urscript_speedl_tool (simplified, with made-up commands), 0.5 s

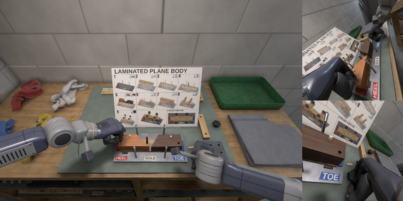R 191 624 257, 0 100 1, 38 0 93, 27, tips 16 18 106, 16 76 108, 6 44 74, -10 40 66, -22 39 60. L -126 535 294, 18 98 9, -77 20 -60, 0, tips 21 -44 80, 17 -46 124, 6 -43 74, -10 -41 66, -22 -39 60. Base. Head 0 46. Camera 645, 0 72 70, 100 0 0

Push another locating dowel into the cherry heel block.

right: speedl(in_tool([0.000, -0.001, 0.000, 0.00, 0.00, 0.00]), a=5)
right: rq_move(182)
right: set_thumb([0.000, 0.000, 0.000])
right: set_index([0.000, 0.000, 0.000])
right: set_middle([0.000, 0.000, 0.000])
right: set_ring([0.000, 0.000, 0.000])
right: set_little([0.000, 0.000, 0.000])
left: speedl(in_tool([0.003, 0.000, 0.002, 0.00, 0.00, 0.00]), a=5)
left: rq_move(255)
left: set_thumb([0.000, 0.000, 0.000])
left: set_index([0.000, -0.005, 0.001])
left: set_middle([0.000, 0.000, 0.000])
left: set_ring([0.000, 0.000, 0.000])
left: set_little([0.000, 0.000, 0.000])
set_base([0.000, 0.000, 0.000])
set_head([0.00, 0.00])
